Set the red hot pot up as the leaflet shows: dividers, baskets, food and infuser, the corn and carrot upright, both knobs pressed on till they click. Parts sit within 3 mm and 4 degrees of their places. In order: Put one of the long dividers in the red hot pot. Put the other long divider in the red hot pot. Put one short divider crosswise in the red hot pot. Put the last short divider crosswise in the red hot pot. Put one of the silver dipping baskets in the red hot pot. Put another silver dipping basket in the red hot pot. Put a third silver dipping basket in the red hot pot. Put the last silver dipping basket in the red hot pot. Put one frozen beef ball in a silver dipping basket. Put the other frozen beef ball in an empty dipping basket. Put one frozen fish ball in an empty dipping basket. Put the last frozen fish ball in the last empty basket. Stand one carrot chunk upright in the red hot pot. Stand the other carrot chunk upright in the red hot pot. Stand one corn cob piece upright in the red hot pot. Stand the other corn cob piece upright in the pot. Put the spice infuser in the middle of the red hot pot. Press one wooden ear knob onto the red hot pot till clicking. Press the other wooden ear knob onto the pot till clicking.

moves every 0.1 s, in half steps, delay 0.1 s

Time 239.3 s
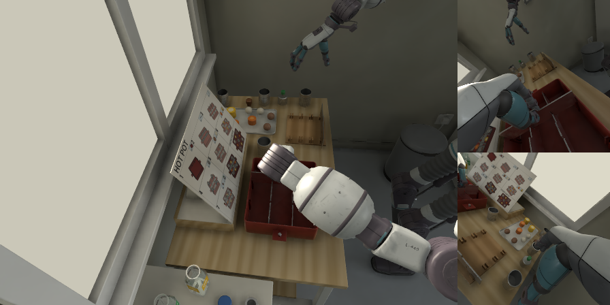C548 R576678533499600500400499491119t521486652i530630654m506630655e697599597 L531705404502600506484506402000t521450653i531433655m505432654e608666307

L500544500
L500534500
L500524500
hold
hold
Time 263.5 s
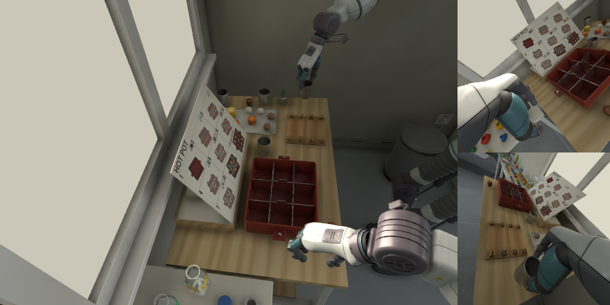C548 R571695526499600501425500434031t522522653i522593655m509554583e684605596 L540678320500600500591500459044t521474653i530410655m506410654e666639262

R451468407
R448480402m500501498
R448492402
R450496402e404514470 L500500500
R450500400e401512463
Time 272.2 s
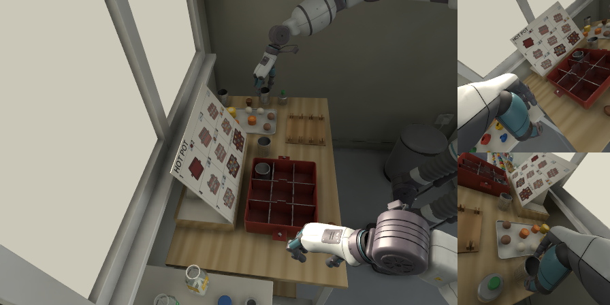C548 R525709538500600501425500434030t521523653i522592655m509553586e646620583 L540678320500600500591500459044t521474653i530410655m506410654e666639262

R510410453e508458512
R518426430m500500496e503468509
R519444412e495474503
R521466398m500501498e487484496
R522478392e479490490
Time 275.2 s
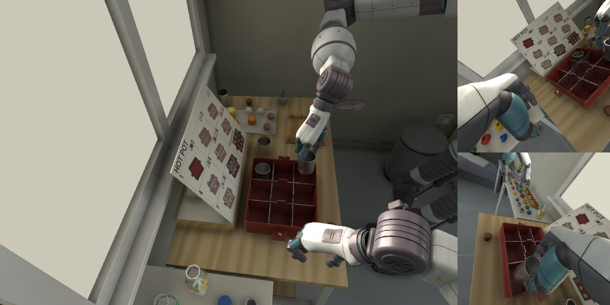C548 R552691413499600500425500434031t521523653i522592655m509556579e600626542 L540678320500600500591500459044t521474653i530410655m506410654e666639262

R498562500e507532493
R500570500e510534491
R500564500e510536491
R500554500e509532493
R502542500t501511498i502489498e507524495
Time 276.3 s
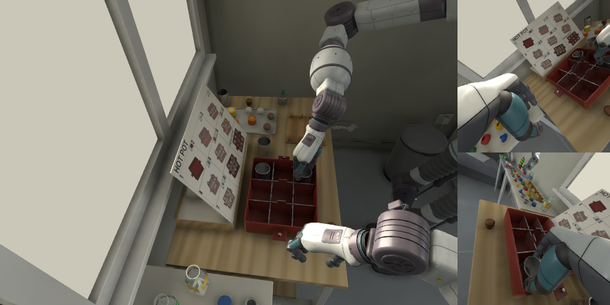C548 R551711413499600500425500434034t521520653i522595655m509556579e603638540 L540678320500600500591500459044t521474653i530410655m506410654e666639262

Rt500495500i499505500m500499504
Rt500497500i500503500m500499508
R500494500t500499500m500498509
R500476502m500500507
R497458508500502500500t500499500i500501500m500500505
R484456526502504500500t500497500i500504500m500501504
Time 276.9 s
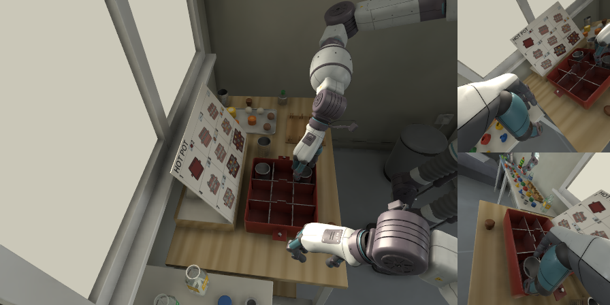C548 R551710413499600500425500434039t521517653i521598655m509554589e603637540 L540679320500600500591500459044t521474653i530410655m506410654e666639262

R473468542500510500500t500497500
R469484550500522500500e514488527
R471494552500532500500e517500521
R463498561500538500500e519506521
R455500576500540500500e524506526
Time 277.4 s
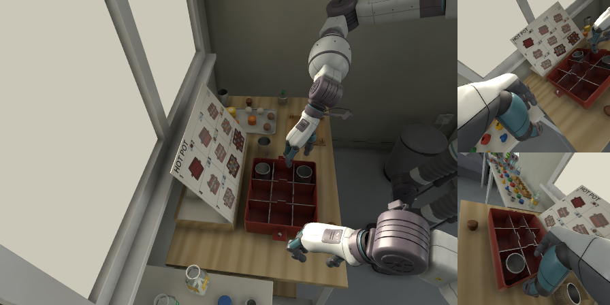C548 R545702423499600500416500445044t521514653i521602655m509555593e605633546 L540678320500600500591500459044t521474653i530410655m506410654e666639262

R450502583502538500500e524504528
R447498584502538500500e520500524
R450502583502538500500e519500521
R450500583502538502500e517500519
R452500581502538500500e513500516
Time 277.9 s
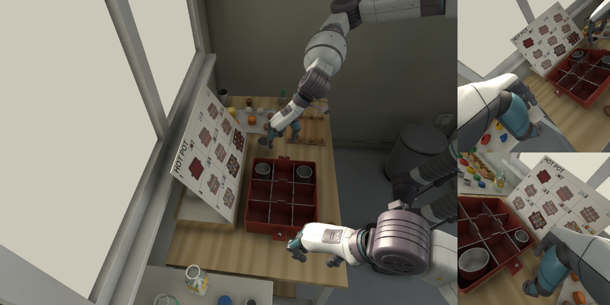C548 R533702444500600500402500478044t521514653i521602655m509555593e611633552 L540678320500600500591500459044t521474653i530410655m506410654e666639262

R450502583500540500500e510500512
R450500583502540500500e509498510
R450500583502538500500e507498507
R450500581502538500500e503500505
R450500583502538502500e502500502
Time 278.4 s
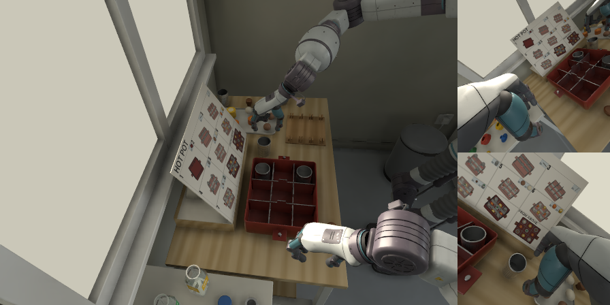C548 R520702466500600500401500513044t521514653i521602655m509555593e614633556 L540678320500600500591500459044t521474653i530410655m506410654e666639262

R450500581502538502500e498498500
R450500583502538500500e497498495
R450500583502538500500e493498493
R450500583502538500500e489498490
R450500581502538500500e486498487
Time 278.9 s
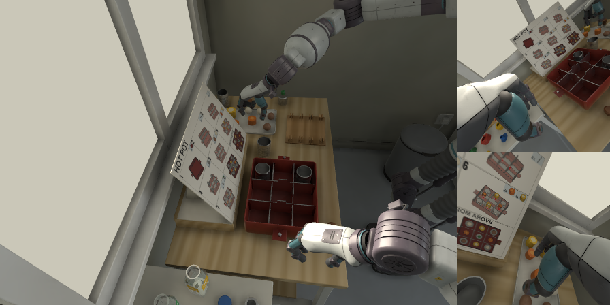C548 R507702488500600500411500546044t521514653i521602655m509555593e614633555 L540678320499600500591500459044t521474653i530410655m506410654e666639262

R450500581502538500500e485498483
R450500583502538502500e483498481
R450500583502538502500e479498478
R450500581502538500500e474498473
R450498583502540500500e471496467
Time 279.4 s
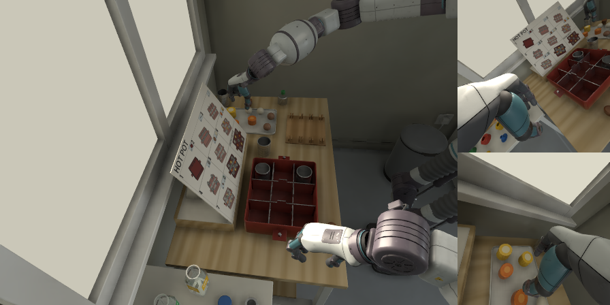C548 R494702510500600500432500574044t521514653i521602655m509555593e610632551 L540678320500600500591500459044t521474653i530410655m506410654e666639262

R448498582502540500500e468494460
R448498580502538502500e465492456
R455502572502538500500
R459500564502536500500
R465502553502532502500
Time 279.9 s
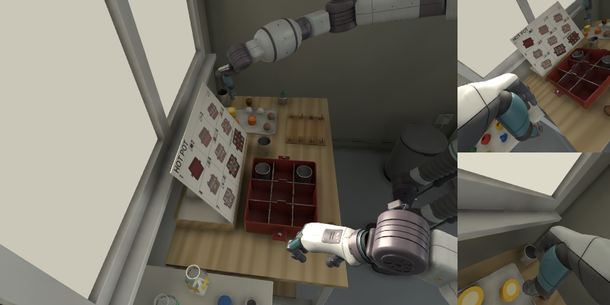C548 R482702531501600499462501593044t521514653i521602655m509555593e601631541 L540678320500600500591500459044t521474653i530410655m506410654e666639262

R470506546504528503500
R475516540
R478520533
R489516518502500500500
R495506505
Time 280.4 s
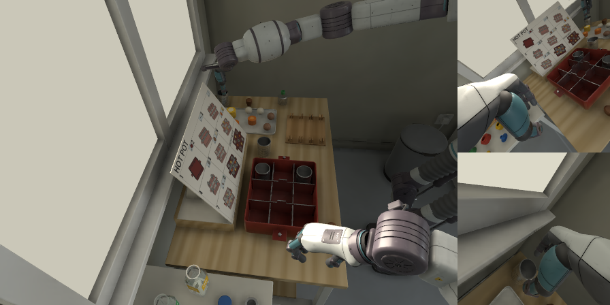C548 R475705543501600500481500598044t521514653i521602655m509555593e593630528 L540679320500600500591500459044t521474653i530410655m506410654e666639262

hold
hold
R501512496500500502500
R503526496t500502500i500499500
R502534498t500506500i500496500
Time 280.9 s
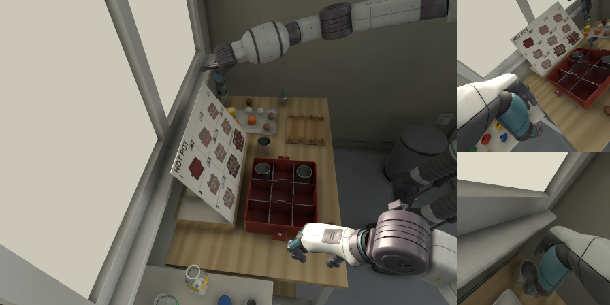C548 R474706544500600500481500598044t521514653i521602655m509555593e593631527 L540678320500600500591500459044t521474653i530410655m506410654e666639262

R500528500
R500516500i500496500
Rt500504500i500495500
Ri500494500
Rt500504500i500494500
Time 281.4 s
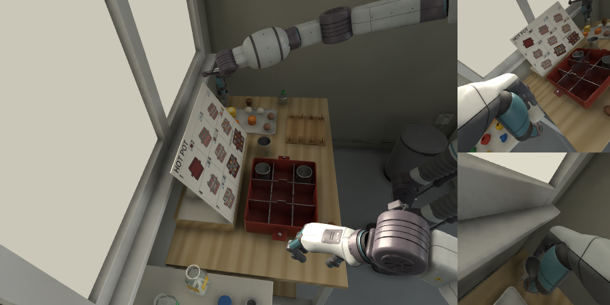C548 R474712544500600500481500598035t521520653i521597655m509555593e593633525 L540678320500600500591500459044t521474653i530410655m506410654e666639262

Rt500502499i500497499
Rt501507499i501492499m500500498
Rt502513498i502487498m500499496
Rt502514498i502486498
R500494498t501516498i502486498m500500496
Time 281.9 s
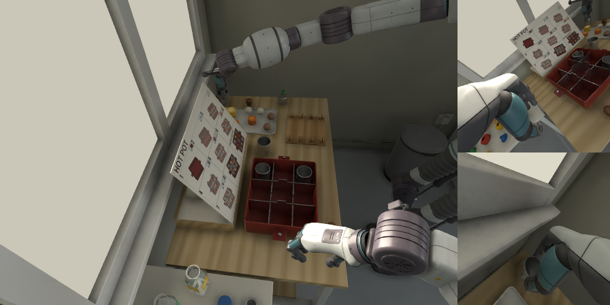C548 R474712544500600500481500598032t521522653i522593655m509554591e593633525 L540678320500600500591500459044t521474653i530410655m506410654e666639262

R501470496m500500496
R503440492i502485498m500500496e506472536
R512416478m500500496e512464549
R523410459500498500500e516468551
R532426443498492500500m500500496e522480548
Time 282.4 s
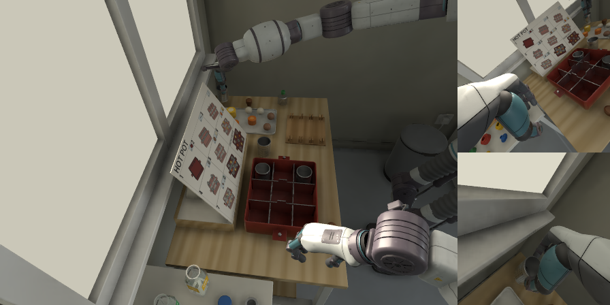C548 R475702542499600500481499598030t521523653i522593655m509554584e594629531 L540679320500600500591500459044t521474653i530410655m506410654e666639262

R537448435498484500500e525490545
R538472431498474498500m500501497e527498545
R536482431498464498500e529498543
R544492422498462498500e530504540
R550490411498462498500e527504535
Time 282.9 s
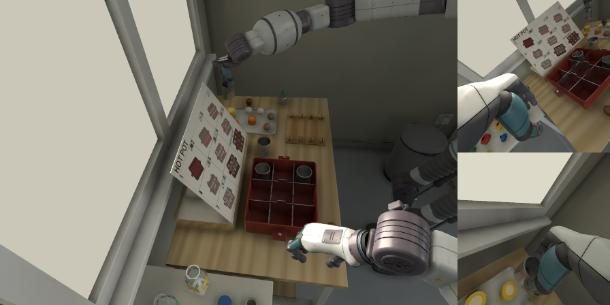C548 R484690525499600500464499593031t521523653i522593655m509555579e601627544 L540679320500600500591500459044t521474653i530410655m506410654e666639262

R555500402498464498500e522508526
R555502400498464498500e517508519
R554498398498466500500e514506513
R556504398498466498500e509510508
R554502398498466498500e506508503
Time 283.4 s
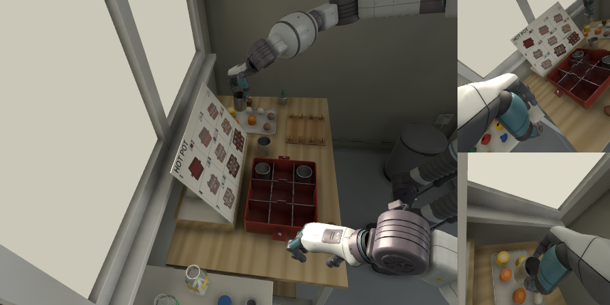C548 R497688501499600500436499577031t521523653i522593655m509555579e607628550 L540678320500600500591500459044t521474653i530410655m506410654e666639262

R554498398498466498500e502506498
R550498395498464500500e497504493
R546502394498464500500e492506487
R540502393498462498500e485506479
R533500390498462498500e480504474
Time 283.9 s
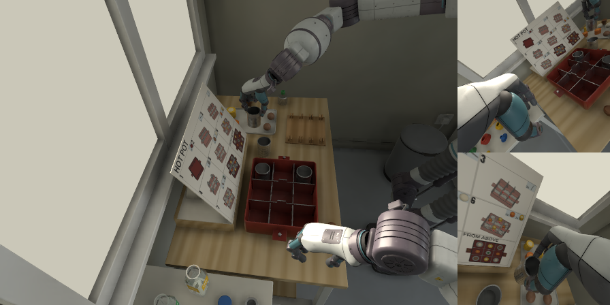C548 R511689474499600500415499553031t521523653i522593655m509555579e607630549 L540679320500600500591500459044t521474653i530410655m506410654e666639262

R527502391500460500500e477504468
R521500388500460500500e474502463
R512496391498460500500e472500459
R508500390498460500500e471502453
R500498392498460500500e470500450
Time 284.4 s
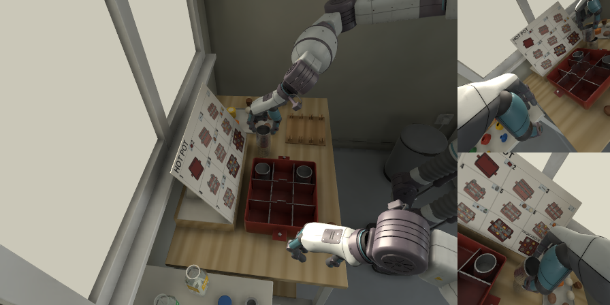C548 R517689445500600501402500520031t521523653i522593655m509555579e600630540 L540678320500600500591500459044t521474653i530410655m506410654e666639262

R494500393498460500500e467498446
R487502394498460500500e467498442
R483500394498460500500e468494438
R481498395498460500500e469492434
R480500399498460500500e471494434
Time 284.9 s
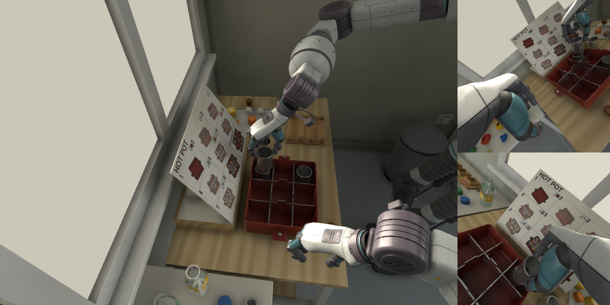C548 R515689417500600501401500484031t521523653i522593655m509555579e591629525 L540678320500600500591500459044t521474653i530410655m506410654e666639262

R481500406498460502500e474494439
R482498416498462502500t502515498m500501499e479492444
R483498430498462500500e484492453
R486498439498462500500e487490457
R486502439498466502500e486494453
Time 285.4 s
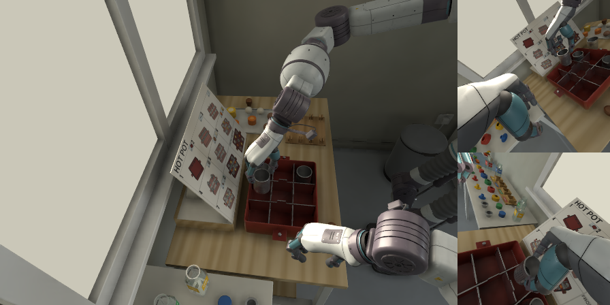C548 R510688393500600501413501450031t521523653i522593655m509556579e585627509 L540678320500600500591500459044t521474653i530410655m506410654e666639262

R485500433498474502500
R485504433498486500500
R488502441
R494502464
hold
